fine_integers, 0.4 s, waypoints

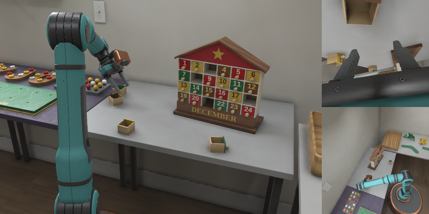R 621 232 98, -1 -62 -79, 100 -3 1, 67. Base. Camera -515 -685 671, 77 47 -43, 52 -85 1
62141,23223,9792,18668,18052,-6358,6656,0,0,0

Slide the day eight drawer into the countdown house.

62976,29877,7384,22811,14115,-7915,6656,-5,-22,0
